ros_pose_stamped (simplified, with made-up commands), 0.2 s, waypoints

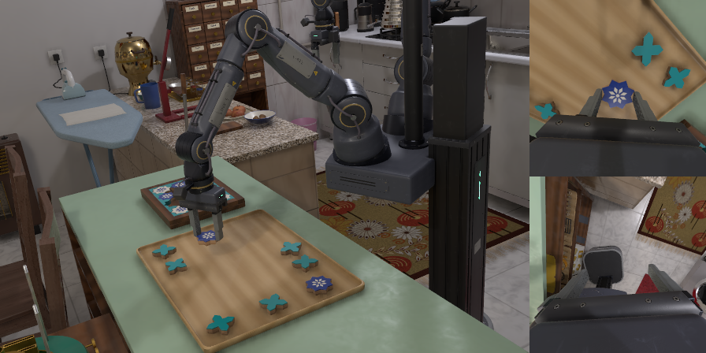R 397 -202 317, 0 0 -100, 0 -100 0, 110. L 220 621 74, 0 0 -100, 98 18 0, 56. Base. Camera -731 1443 694, 62 -69 -36, -77 -63 -11
right_pose: {position: {x: 0.3968, y: -0.2018, z: 0.3169}, orientation: {x: 1.000, y: 0.000, z: -0.001, w: 0.001}}
right_gripper: {position: 0.1100}
left_pose: {position: {x: 0.2196, y: 0.6211, z: 0.0742}, orientation: {x: 0.642, y: 0.767, z: 0.000, w: 0.000}}
left_gripper: {position: 0.0558}
base: {forward: 0.0000, left: 0.0000, turn_left: 0.000}

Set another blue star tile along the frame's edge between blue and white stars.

right_pose: {position: {x: 0.3965, y: -0.2018, z: 0.3172}, orientation: {x: 1.000, y: 0.000, z: 0.000, w: 0.000}}
left_pose: {position: {x: 0.2691, y: 0.5978, z: 0.0743}, orientation: {x: 0.655, y: 0.755, z: -0.001, w: 0.000}}
left_gripper: {position: 0.0523}
